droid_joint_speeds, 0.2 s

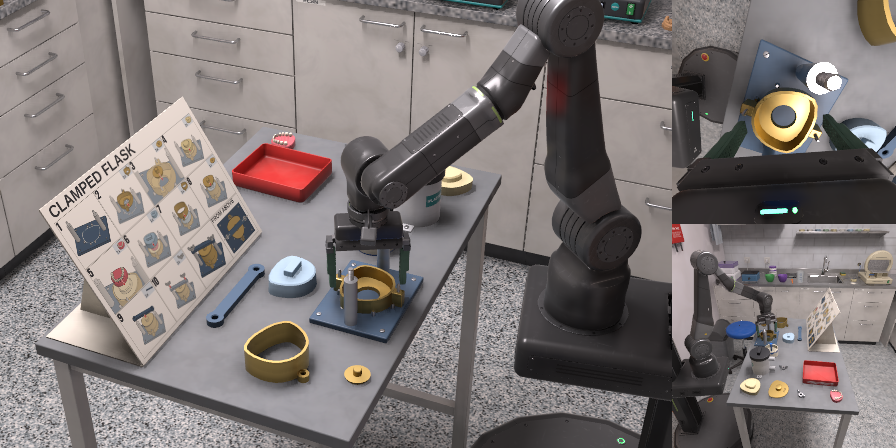R joints -36 24 98 0 58 -73, 433 186 55, 0 0 -100, 95 31 0, 110. Torso joints 368. Camera 141 1516 1063, 21 -81 -55, -97 -25 -1

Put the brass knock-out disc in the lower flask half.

[-0.17, -0.12, -0.33, 0.00, 0.46, 0.49, 0.00, 0.000]
